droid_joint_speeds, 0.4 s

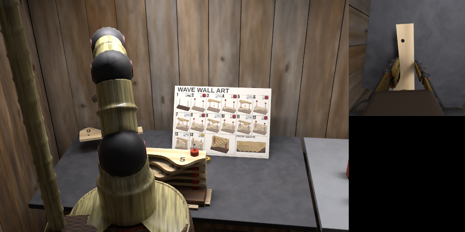R joints -10 36 42 51 0 50 90, 735 122 98, 1 0 -100, -99 -17 -1, 43. Torso joints 293. Camera -888 -145 1015, 88 1 -47, -2 -100 -4

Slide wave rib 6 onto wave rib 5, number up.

[0.04, -0.31, 0.05, 0.22, 0.00, 0.03, -0.75, 0.77, 0.000]
